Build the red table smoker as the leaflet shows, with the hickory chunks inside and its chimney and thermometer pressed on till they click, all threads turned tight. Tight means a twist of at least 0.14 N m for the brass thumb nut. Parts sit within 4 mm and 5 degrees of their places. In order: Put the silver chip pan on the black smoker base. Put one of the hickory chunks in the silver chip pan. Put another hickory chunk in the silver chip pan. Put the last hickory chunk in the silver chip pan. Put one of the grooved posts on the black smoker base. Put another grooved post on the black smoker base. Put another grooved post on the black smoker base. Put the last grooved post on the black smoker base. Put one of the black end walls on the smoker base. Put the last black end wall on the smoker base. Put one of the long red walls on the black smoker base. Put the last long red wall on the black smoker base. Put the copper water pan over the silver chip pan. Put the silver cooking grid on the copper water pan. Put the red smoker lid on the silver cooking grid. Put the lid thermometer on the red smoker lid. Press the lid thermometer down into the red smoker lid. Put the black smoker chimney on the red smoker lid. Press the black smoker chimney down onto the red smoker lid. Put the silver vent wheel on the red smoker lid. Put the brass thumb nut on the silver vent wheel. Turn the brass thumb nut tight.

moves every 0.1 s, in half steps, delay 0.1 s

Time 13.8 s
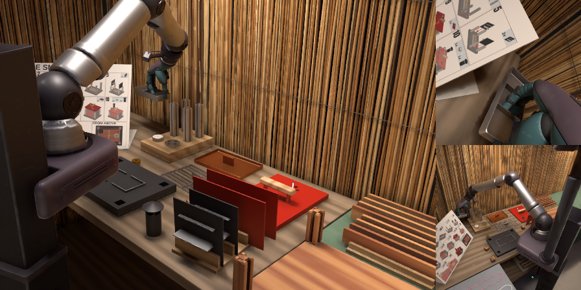C523 R451618652508599507434500575045t515516624i524576626m506576625r490541557l478540552e455528551

R541472365500496500500e523428403
R531500359r499501499l500501499
R522520358
R511534359
R502544360500498500500
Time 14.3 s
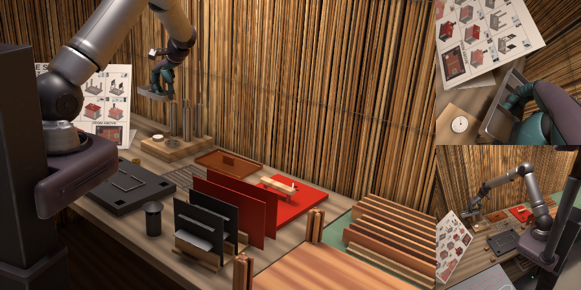C523 R458613625508599508433500574045t516516624i524576626m506576625r490542556l478542551e459513531

R493550361500496500500
R488554363
R481552364
R476552364499498502500
R472550365499496502500
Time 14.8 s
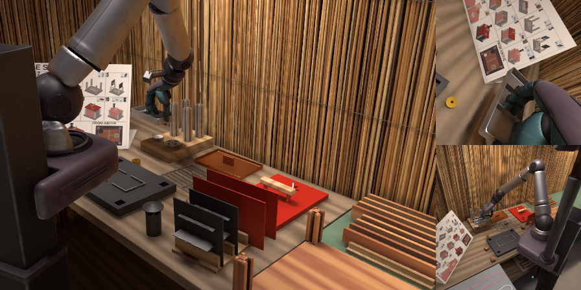C523 R456623598508599508432500573045t516516624i524576626m506576625r490542556l478542551e465509514

R468548363
R464544364
R462540363500498500500
R458536366e526514416
R457534369500496500500e525518415
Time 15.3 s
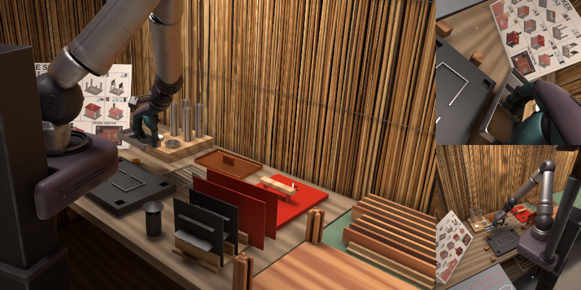C523 R449633571508599508430500572045t516516624i524576626m506576625r490542556l478542551e471511497

R460532384e523522423
R463532400
R472530426
R480528448
R488520471
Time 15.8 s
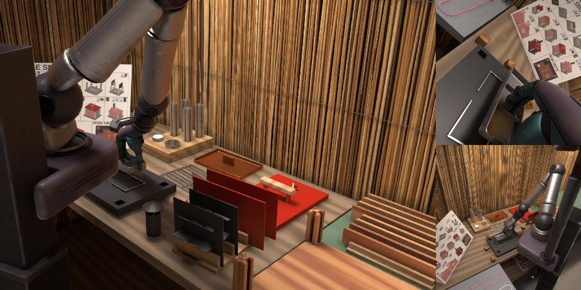C523 R441640549508599508429500571045t516516625i524576626m506576625r490542556l478542551e476516482

hold
hold
hold
hold
Rt501527494r500501500
hold
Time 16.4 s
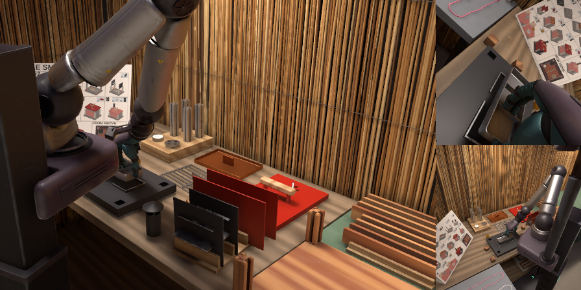C523 R440643545508599508429500571045t516516625i524576626m506576625r490542556l478542551e479519480

hold
R497500501
hold
hold
hold
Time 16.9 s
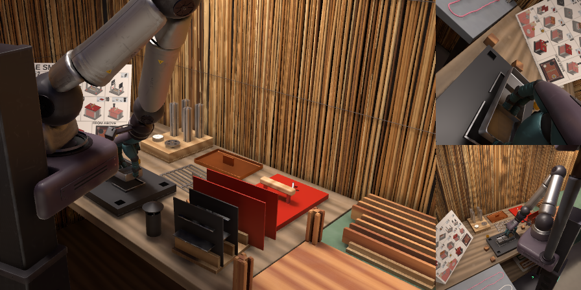C523 R439643545508599508429500571045t515516624i524576626m506576625r490543556l478542551e479519480

R500504494504500500500
R499512491506500500500
R499524491
R499530493
R499530497
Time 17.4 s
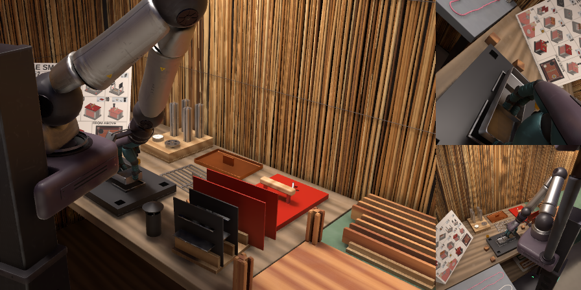C523 R439646544508599510429498570045t515516624i524576626m506576625r490543556l478542551e481522477

R498524499
R498516499
hold
hold
hold
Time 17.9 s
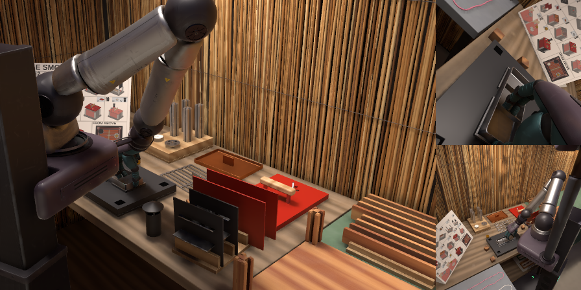C523 R439650544508599510429498570045t515516624i524576626m506576625r490543556l478542551e486529477

Rt501521496i499489498m500489497
Rt500507499i499496499m500496499
Rt500499500i500501500m500501500
Rt500497500i500503500m500503500
Rt500496500i500505500m500505500
Rt500491500i500511500m500510500r500499502l501498503
Rt500494500i500508500m500508500r500498506l501497504
Rt500497500m500505500r500499504l500499504
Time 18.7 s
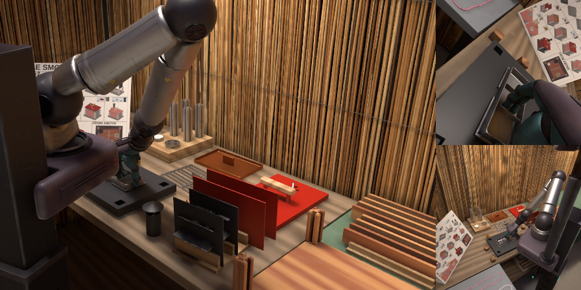C523 R439650544507599510429498571057t515510624i524582626m506582626r490542556l478542551e486529477

Rm500501500r500499503l500499502
R501498498r500500502l500500502
hold
Rr500500502l501500502
R500496500r500500502
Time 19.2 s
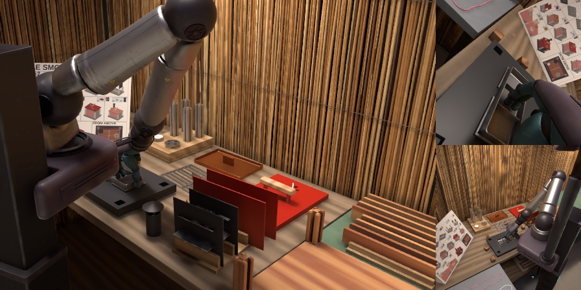C523 R439650544507599510429498571065t515507624i524587625m506587625r490541562l478540556e486529477

R498480499r500500502l500500502
R501462498500498500500r500500502l500500502
R509450495498488499500r500500502
R522448490498476499500
R538458486497462501500r500499501e436424528
